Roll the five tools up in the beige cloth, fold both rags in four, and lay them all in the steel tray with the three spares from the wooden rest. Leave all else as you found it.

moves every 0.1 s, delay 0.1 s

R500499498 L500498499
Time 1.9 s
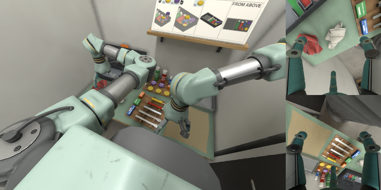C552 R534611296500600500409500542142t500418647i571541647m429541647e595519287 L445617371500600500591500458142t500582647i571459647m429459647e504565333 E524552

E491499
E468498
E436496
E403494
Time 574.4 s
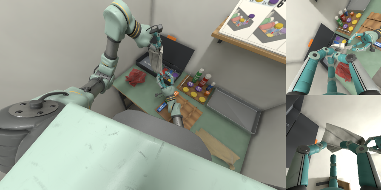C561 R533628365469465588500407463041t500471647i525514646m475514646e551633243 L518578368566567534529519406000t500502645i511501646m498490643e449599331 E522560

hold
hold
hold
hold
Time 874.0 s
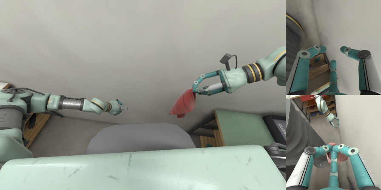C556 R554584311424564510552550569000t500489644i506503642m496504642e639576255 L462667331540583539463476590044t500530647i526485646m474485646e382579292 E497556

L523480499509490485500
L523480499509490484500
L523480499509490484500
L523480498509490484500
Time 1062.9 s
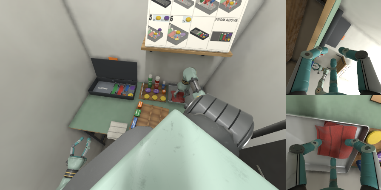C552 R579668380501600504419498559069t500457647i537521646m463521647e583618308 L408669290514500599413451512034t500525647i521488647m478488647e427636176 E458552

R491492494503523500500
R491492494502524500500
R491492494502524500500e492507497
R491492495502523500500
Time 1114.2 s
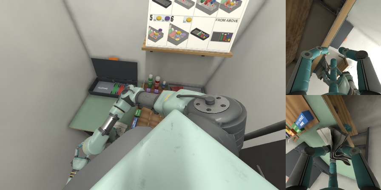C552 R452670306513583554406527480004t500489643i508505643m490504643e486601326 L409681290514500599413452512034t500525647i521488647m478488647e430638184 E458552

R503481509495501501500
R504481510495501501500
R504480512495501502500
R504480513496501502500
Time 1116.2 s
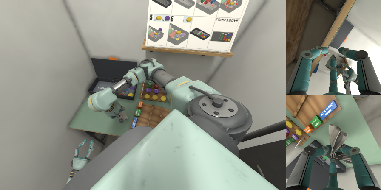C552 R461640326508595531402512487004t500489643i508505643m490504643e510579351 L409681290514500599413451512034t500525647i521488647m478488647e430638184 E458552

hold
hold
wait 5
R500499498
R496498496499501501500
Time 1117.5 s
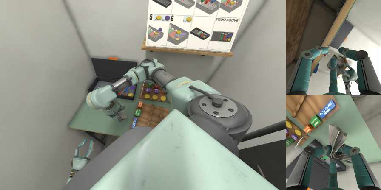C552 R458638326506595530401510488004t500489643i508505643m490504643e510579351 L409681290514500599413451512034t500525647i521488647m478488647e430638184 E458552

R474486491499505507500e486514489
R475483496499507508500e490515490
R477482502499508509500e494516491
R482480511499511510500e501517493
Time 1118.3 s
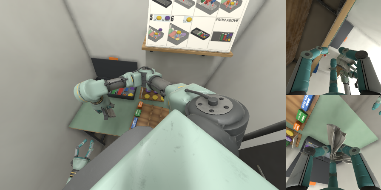C552 R444628328494596528401492507004t500489643i508505643m490504643e507589346 L409681290514500599413451512034t500525647i521488647m478488647e430638184 E458552

R529494551501523511500e542529496
R538498553502524511500m526487479e547532493
R544502551503523510500e548534488
R549505547504522508500e546535483
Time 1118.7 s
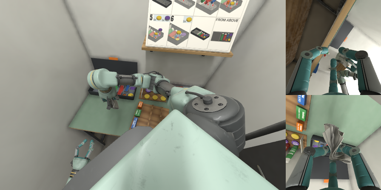C552 R454626347489594531409478534004t500489643i508505643m490503643e524600344 L409681290514500599413451512034t500525647i521488647m478488647e430638184 E458552

R551507542504520507500e543535478
R553508537504519506500e540534474
R554508533504518505500e537533471
R555508530504518505500e532532468
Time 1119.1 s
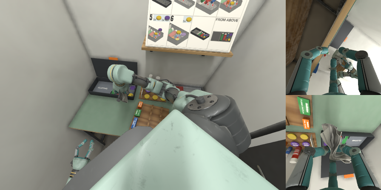C552 R470629360489592537421469553004t500489643i508505643m490503643e538611336 L409681290514500599413451512034t500525647i521488647m478488647e430638184 E458552

R554508526503517505500e527532466
R555508523503516504500e522531464
R556508520504516504500e519529463
R560508519504516503500e520525463
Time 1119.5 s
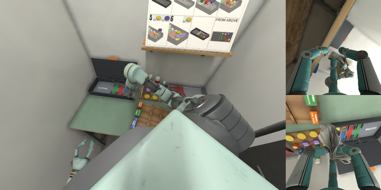C552 R486631368490591541432464564004t500489643i508505643m490503643e545619328 L409681290514500599413451512034t500525647i521488647m478488647e430638184 E458552

R563509517504517503500e522521464
R567508515504517503500e525517465
R570507512505517503500e528514467
R570505509505517503500e529511468
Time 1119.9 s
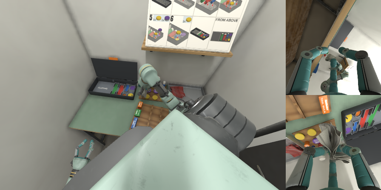C552 R506635374495589546447459574004t500489642i508505643m490503643e553627316 L409681290514500599413451512034t500525647i521488647m478488647e430638184 E458552

R569504506505516502500e528508470
R566502503504515502500e526505472
R562501501504514501500e524504474
R557500499504513501500e522502476
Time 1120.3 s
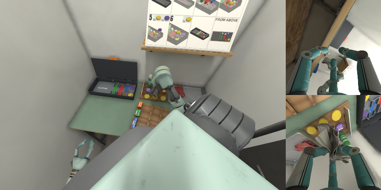C552 R528637377501586551462453580004t500490642i508505643m490503643e562630305 L409681290514500599413451512034t500525647i521488647m478488647e429638184 E458552

R552499497503512501500e519501478
R547498496503511501500e517500481
R541497496503509501500e514500483
R535497496502508501500
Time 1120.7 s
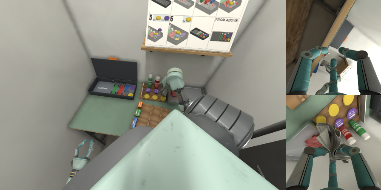C552 R548637376507584553475450583004t500490642i508504643m490503643e570631296 L408681290514500599413451512034t500525647i521488647m478488647e429638185 E458552

R529497496502506500500
R522497496501505500500
R515498497501504500500
R509498497
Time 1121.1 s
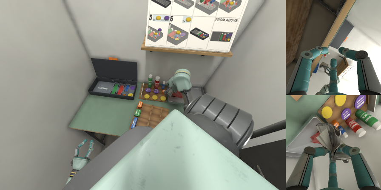C552 R557636375511583554481448583004t500490642i508504643m490503643e573630292 L408681290514500599413451512034t500525647i521488647m478488647e429638185 E458552

hold
hold
hold
R500498499
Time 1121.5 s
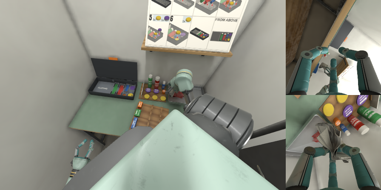C552 R559636375511583554483448584004t500490642i508505643m490503643e574630292 L408681290514500599413451512034t500525647i521488647m478488647e429638185 E458552

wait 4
R499498499
hold
hold
hold
R506500501501505504500
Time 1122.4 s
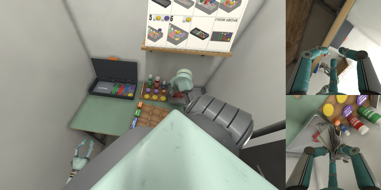C552 R559636375512583554483448584004t500490642i508505643m490503643e574630292 L408681290514500599413451512034t500525647i521488647m478488647e429638185 E458552

R512502504502511507500
R517504507503516510500
R518505508503517511500
R518505509503518511500
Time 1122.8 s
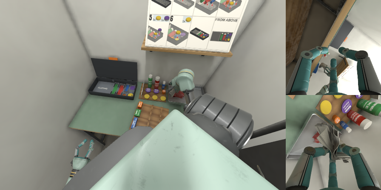C552 R562637377512583555497445584003t500490642i508505643m490503643e573631292 L408681290514500599413451512034t500525647i521488647m478488647e429638185 E458552

R518505509503518511500
R517505509503518511500
R516505509503518512500
R515505510503518512500
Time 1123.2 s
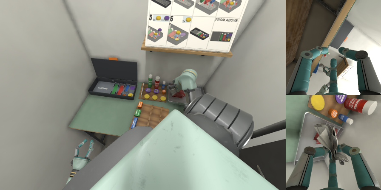C552 R568640380512583555521444580003t500490642i508504643m490502643e570632292 L408681290514500599413451512034t500525647i521488647m478488647e429638185 E458552

R514504510504518512500
R513504511503518511500
R512505510503518511500
R511505511503517511500
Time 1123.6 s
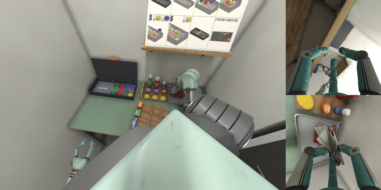C552 R573642384512582556544445571003t500490642i508504643m490502643e566633293 L408681290514500599413451512034t500525647i521488647m478488647e429638185 E458552

R510505511502517511500
R510504511502517511500
R509504511502517511500
R509504512502517511500
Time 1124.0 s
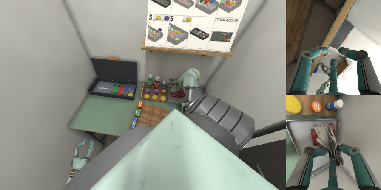C552 R577644388513582555565451558003t500490642i508504643m490502643e561633297 L408681290514500599413451512034t500525647i521488647m478488647e429638184 E458552

R509504512502517511500
R508504512501517511500
R508504512501517511500
R507504512501517511500
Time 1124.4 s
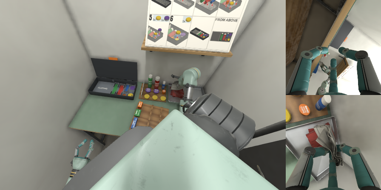C552 R579646392513583554579459545003t500490642i509504643m490502643e558633301 L408681290514500599413451512034t500525647i521488647m478488647e429638184 E458552

R507504513502517510500
R506504513502517510500
R505503512502516510500
R503502508501512508500
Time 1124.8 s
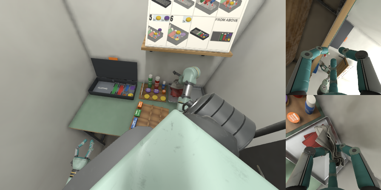C552 R582648396513584553591468528003t500490642i509504643m491502643e554632306 L408681290514500599413451512034t500525647i521488647m478488647e429638184 E458552

R502500504
hold
R500498499
hold
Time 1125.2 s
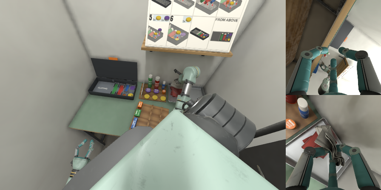C552 R582649400512584553594473522003t500490642i509504643m491502643e553631311 L410682289512500599413451510034t500525647i521488647m478488647e432638184 E458552

hold
hold
hold
hold
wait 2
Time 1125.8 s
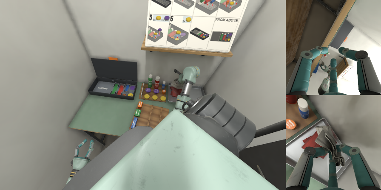C552 R582648398513584553594473520003t500490642i508504643m491502643e552631309 L408681290514500599413451512034t500525647i521488647m478488647e429638184 E458552

hold
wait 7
R503499506502500499500
R506499512505500499500
R508500517506500499500
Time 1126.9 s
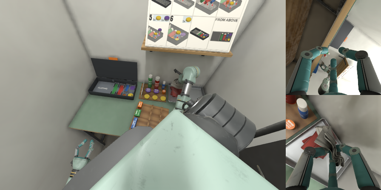C552 R583649399513584553594472520003t500490642i508504643m491502643e552631309 L408681290514500599413451512034t500525647i521488647m478488647e429638184 E458552

R509500517507500499500
R508501515507500498500
R507501513507500498500
R504502509507500498500
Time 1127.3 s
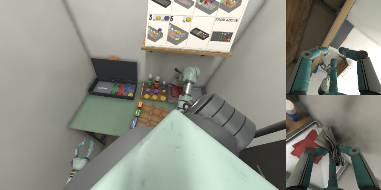C552 R586649405515579559594469518003t500490642i508504643m491502643e555630309 L408681290514500599413451512034t500525647i521488647m478488647e429638184 E458552

R503502506507500499500
R501503502506500499500
R501505500505500499500
R500507499504500499500
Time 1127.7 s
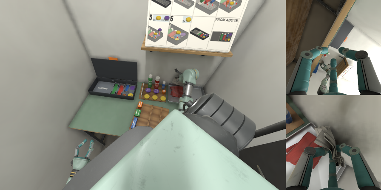C552 R587651408516574565593467515003t500490642i508504643m491502643e557631307 L408681290514500599413451512034t500525647i521488647m478488647e429638184 E458552

R500509498504500499500
R500509498
R500509498503500499500
R499508496503500499500
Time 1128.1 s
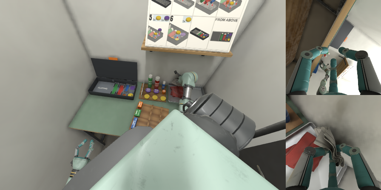C552 R587654408517572567593465514003t500490642i508504643m491502643e557632304 L408681290514500599413451512034t500525647i521488647m478488647e429638184 E458552

R499508494503500499500
R498508490504500500500
R498507488504500500500
R497507486504500500500
